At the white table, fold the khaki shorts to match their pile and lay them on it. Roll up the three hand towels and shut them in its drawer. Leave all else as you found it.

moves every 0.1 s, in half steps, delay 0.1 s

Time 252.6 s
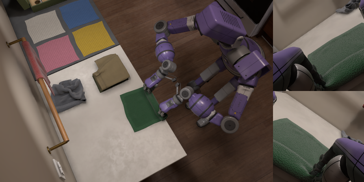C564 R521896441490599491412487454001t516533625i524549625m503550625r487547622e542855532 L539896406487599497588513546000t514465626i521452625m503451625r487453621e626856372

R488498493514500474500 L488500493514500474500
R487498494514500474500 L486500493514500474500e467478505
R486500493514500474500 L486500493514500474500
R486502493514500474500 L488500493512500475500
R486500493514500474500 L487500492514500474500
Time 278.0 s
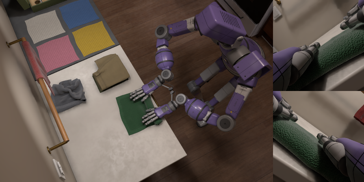C564 R514909437460589479421455459029t555604574i526643597m504653601r483645597e546862531 L531909401460589479579545542029t555396575i527357597m504347602r482355598e628864376

R538500520496500508500 L539498522496500508500e522508497
R542506523496500508500 L542504523494500509500e524512500
R541508521495500511500 L541508521495500511500
R533510517 L533510517497500507500
R526512514498500504500 L525512512498500504500
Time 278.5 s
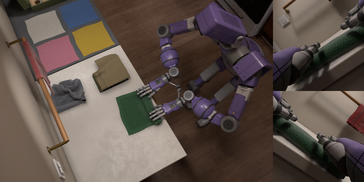C564 R523910442454585476424448461029t555604574i526643597m504653601r483645597e550866536 L540911406454585476575552540029t555396575i527357597m504347602r482355598e635867376

R514518507e504506502 L514518507
R508524504 L508524504
R503522501 L504524502
R503518501 L501518502
R500510500
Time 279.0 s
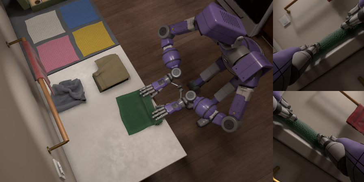C564 R526915443453585475425447461029t555604574i526643596m504653601r483645597e551868536 L543915407453584475575554539029t555396575i527356596m504347602r482355597e637870377

R500504500
Lr501501501
hold
Rr499499500
Ri500500501
hold
Li500501502
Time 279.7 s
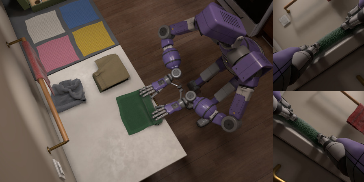C564 R526916443453585475425447461030t555604574i527644596m504653601r482645597e551869536 L542916408452584475575554539030t555396575i527356596m504347602r482355597e637870377

hold
R497500499i501499501 L497502499
R493500497r500500501 L493502497i500502502
R488500493 L488502493i500502502
R484502491i500499501 L484502491
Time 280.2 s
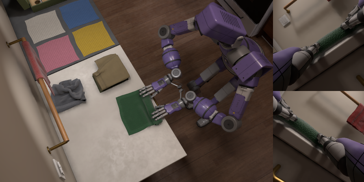C564 R525916442453585475425447461029t555604574i527644597m504653601r482645597e551868536 L541916407452584475575554539030t555396575i527356596m504347602r483355597e636870377

R482502491 L482502491e486492497
R479500490 L479502490
R478500488r501500500 L478502488i500502501
R478500488 L477500487
R478502488 L479500487
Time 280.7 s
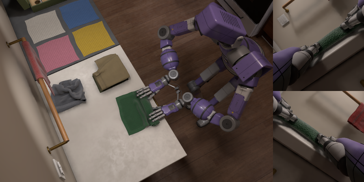C564 R520916440453585475425447461029t555604574i527643597m504653601r482645597e550868534 L536916404452584475575554539029t555396575i526357597m504347602r483355597e633869378

R478502488i499500500e491492487 L478502488
R478502488 L478502488i501501501r499501500
R478500488r500499500 L478502488
R479500490 L481500489i501501502
R483502490i500499500 L483502490r499500501
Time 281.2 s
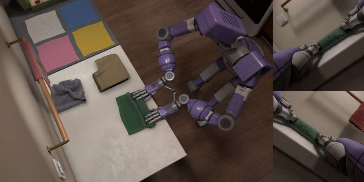C564 R514916437453585475425447461029t555604574i526644597m504653601r483644598e548867531 L531916401453584475575554539029t555396575i527358597m504347602r483356597e630868378

R487502492 L486502493i501500501
R491500494r500501500 L489502495
R493500497 L493502497
hold
hold
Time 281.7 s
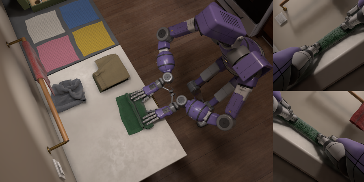C564 R511916435453585475425447461029t555604574i526643597m504653601r483646597e548867529 L528916400452584475575554539029t555396575i527357597m504347602r482355597e629868379

Ri500500501
Li500500501
Rr499499501 Lr500501501
hold
Li500501500
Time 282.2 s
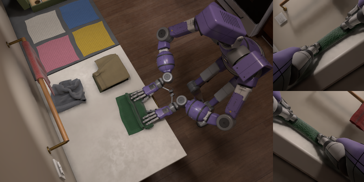C564 R511916435453585475425447461029t555604574i526643597m504653601r482645598e548867529 L528916400452584475575554539030t555396575i527356597m504347602r482355598e629868379

Ri501500500 Li499500500
L500500500i499501500
R504500502 L507500503
R511500505 L512500507e502496496
R516502509r500500499 L518502509
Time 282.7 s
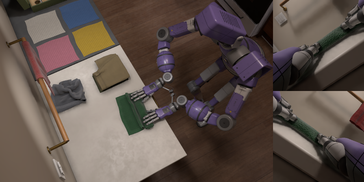C564 R512916436453585475425447461029t555604574i527644597m504653601r482645598e548867530 L529916401453585475575553539029t555396575i526357596m504347602r482355598e629868378

R519502511 L522500512
R522500512 L525502512i501500501
R522500512i499499501 L525500512
R522500512e501498509 L526500514
R523502513 L526502517
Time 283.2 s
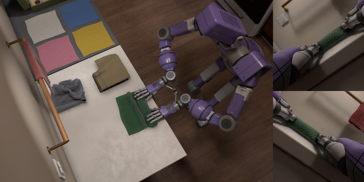C564 R518916439453585475425447461029t555604574i527643597m504653601r482645597e550867533 L536916404453585475575553539030t555396575i527356596m504347602r482355598e633869378

R522500512r500500501 L526502514i500501502
R522500512 L525500512
R522500512 L526500514i500502502e509500496
R522502512 L523502513
R518502509 L519502511i500501500
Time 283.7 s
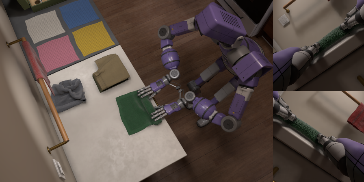C564 R525916442453585475425447461029t555604574i527643597m504653601r482645597e551869536 L543916408453585475575553539029t555396575i527357597m504347602r482355598e636870377

R514500507 L516500509i500501500
R509500506 L512500507r501500500
R505502504 L508502504
R503502501
Ri500500501r501500500
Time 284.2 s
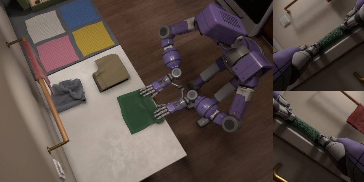C564 R526916443453585475425447461029t555604574i527643597m504653601r482645597e552869537 L545916409453585475575553539029t555396575i527357597m504347602r483355597e638870377

Lr500501501
Li500500501
Ri501500500 Lr499501501
R499492498502500496500i501500499 L496492498502500496500
R493478497503500493500 L492478496504500492500
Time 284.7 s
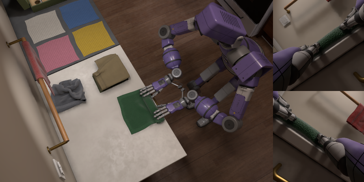C564 R526916443454585476424448461030t555604574i527644596m504653601r483645597e552869537 L545916409454585476576552539029t555396575i527356597m504347602r482355597e637870377

R487462494505500489500e479472497 L487462492508500490500
R483450492507500486500i500501498r499500500e472462495 L483450490508500487500
R481442489508500483500e469458494 L481442489510500483500
R479436490508498480500 L479436490512502482500i500500499r500499500
R479432490508498480500 L478432488512502482500e471452478
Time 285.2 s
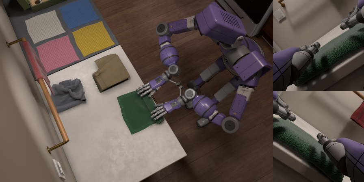C564 R522903441466592481418461457028t555604574i527641600m504653601r482645597e545860536 L541903407465592484582539543029t555396575i527357598m504347602r482355598e633862372

R481432489508500480500 L477432487512500482500i500499499e468450481
R482442491507500481500 L481440489510500483500r500500499
R484448491506500484500 L483448492509502484500r500501500
R488462493507500488500 L488464493507502488500
R492474496504498492500 L492474496506500494500
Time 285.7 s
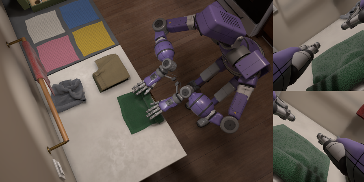C564 R519888439481597487414477455028t555604574i527641600m504653601r482645597e539850532 L537888405479597492586523545029t555396575i527356596m504347602r482356598e626852369

R496486498 L495484496r500499500
R497494499499500498500
hold
Lr500500499
Lr500499498
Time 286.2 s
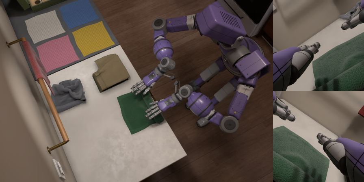C564 R518886439483598487413479455028t555604574i527641600m504653601r482645597e539849532 L536886404479598494587521545029t555396575i527356596m504347602r482355598e625851369

hold
R501502502 Lr500499498
Lr500498497
R498502501 Lr500498497
hold
R500500500
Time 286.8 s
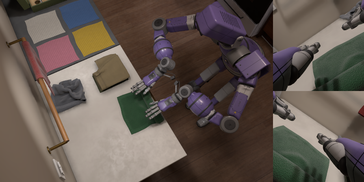C564 R518886439483598487413479455028t555604574i527641600m504653601r482645597e539849532 L536886404479598493587521545029t555396575i527356596m504347602r482357601e625851369

Lr500497497
Lt501500500i500501501r500499498
Lt514512507i499507508m500504504r500500499
Lt523539524i497515515m500516513r501507507
Lt509568541i495529523m500527519r503514512
Lt471588543i496530519m500538517r504531520
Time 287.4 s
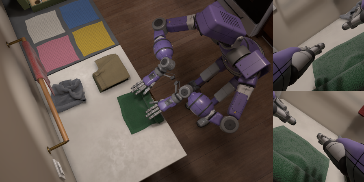C564 R518886439483598487413479455028t555604574i527641600m504653601r482645597e539849532 L536886404479598493587521545041t574418589i525367608m504357611r483360603e625851369

Lt441581527m500528511r503522513
Li499510505m500518505r502519508
Lt472525498m500507501r501510503
Lt489509497m500504500
Ri499500500
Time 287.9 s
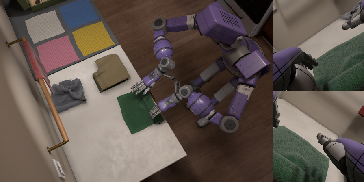C564 R518886439483598487413479455028t555604574i527641600m504653601r482645597e539849532 L536886404479598493587521545096t519511624i521393624m504393625r487392621e625851369

Rt505497501i499497502m500500501
Rt520478513i498490510m500493508r501497503
Rt520449532i497479517m500478517r502488512
Rt496422544i496474517m500465519r504476518
Rt452410538i497478513m500463515r504477516
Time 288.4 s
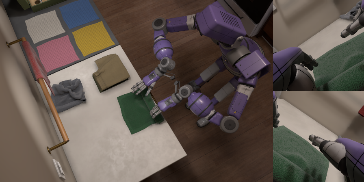C564 R518886439483598487413479455044t576572595i524624615m504638615r483638605e539849532 L536886404479598493587521545096t515513623i521394624m504394625r487393621e625851369

Rt446433520i498487506m500475507r503475512
Rt457462503r502484507
Rt481483497r501490504
Rt491493497
Rt496497499
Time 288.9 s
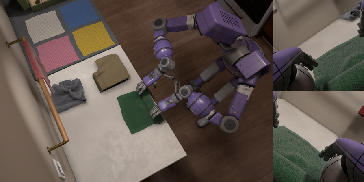C564 R518886439483598487413479455096t518489624i521606624m504607625r487608622e539849532 L536886404479598493587521545096t515513623i521394624m504394625r487393621e625851369

hold
hold
hold
hold
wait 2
R501502502t500504501i500496501m500496500r500496500 L501502502501500497500t500492502i500508501m500504500r500505500
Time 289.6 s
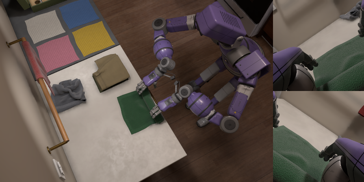C564 R518886439483598487413479455096t515488623i521606624m504607625r488607622e539849532 L536886404479598493587521545096t515513623i521394624m504394625r487393621e625851369

R504504502502500499500t500509501i500491501m500490500r500490500 L502504503t500486502i500514501m500510500r500511500
R504506502t500510501i500487501m500488500r500489500 L504504502t500485501i500515501m500512500r500513500
R507506503t500513500i500487500m500488500r500489500e500496500 L507506503i500513500m500512500r500513500
R508508504501500497500t500512500i500488500m500488500r500489500 L508508504502500499500i500513500m500512500r500513500
R508508504t499512500i500488500m500488500r500489500 L508510504i500512500m500512500r500513500
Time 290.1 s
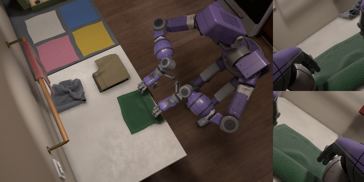C564 R520888440485598488413481454067t515506624i521587625m504588625r488590622e539849533 L538888405481598494587520546065t515495625i521417625m504412625r487414621e626851369

R508510504t500513500i500488500m500488500r500489500 L508510504501500497500t500499498i500505500m500512500r500511500
R508508504502500499500t500504500i500499500m500499500 L508510504501500497500t500493500i500504500m500505500r500505500
R508508504t501512499i500495500m500498500r500493500 L508508504t500488500m500505500r500503500
R507508503502500499500t500501500i500498500m500496500r500497500 L507506503502500499500t500496500i500503500m500501500
R504506502t500502500m500495500r500497500 L506504501t500489499i500508499m500505499
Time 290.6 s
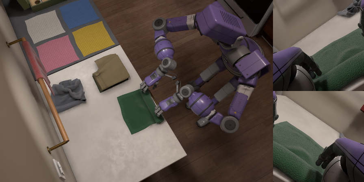C564 R521890441485598489413482454046t516518624i521578625m504581625r488579622e540850533 L540890406482598495587518546049t515487624i521423625m504421625r487422621e627852369

R503504501501500497500t500501500i500498500m500499500 Lt500498500i499500500m500502500
Rt500513498i500492499m500498499 Lt500493500i500502500m500502500
R500500500500500500500t499500500i500499500m500498500 Lt500501500i500496500m500500501
Ri500502500m500498500
Rt500493501
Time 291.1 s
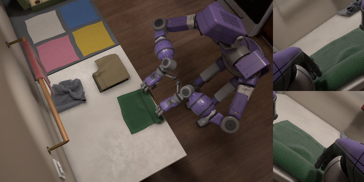C564 R522890441486598489413483454042t515519624i521576625m504577625r488577622e540850533 L540890406483598495587518546044t515483624i521424625m504423626r487422621e627852369

L500502500501500497500
R496500498504500495500 L492502496503500493500
R492500496505500489500 L487500494503500491500
R495504496503500493500 L491502497
R503508501499500503500 L500508500499500503500
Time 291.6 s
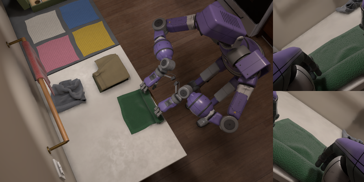C564 R521891440491599491412488454044t515517624i521577625m504577625r488577622e539849532 L538891405487599497588513546045t515483624i521423625m504424626r487422621e625852370

R513518508493500514500 L512520504494500513500
R517526510488500522500 L517526508488500522500e526522499
R514528507487500523500 L514528510488500525500e526524502
R507524503488500522500 L506524506488500522500
R504524502488500522500 L503524501488500522500
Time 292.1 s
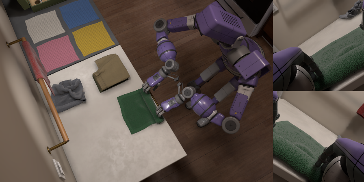C564 R523896442473595482416468456044t515517624i521577625m504577625r488577622e543856536 L541896407470595489584532544045t515483624i521423625m504424626r487422621e631857370

R503524501488500522500e514522510 L503524501488500522500
R501520502489500519500 L503520501489500519500
R500516500491500516500 L500516500491500516500
R500514500495500511500 L500512500495500511500m500499499
R500508500497500507500 L500508500497500507500
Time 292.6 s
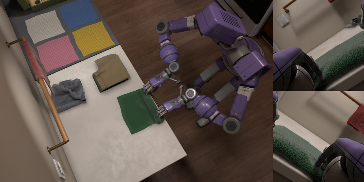C564 R523901442459587475423452459045t515517624i521577625m504577625r488577622e546861538 L540901406455587481578548541045t515483624i521423625m504424625r487422621e635863372

L500506500498500504500
R500504500 Li500500501
hold
Lm499500501
Rm499500501r500500499
R500504500496500505500i500499500 L500504500496500505500
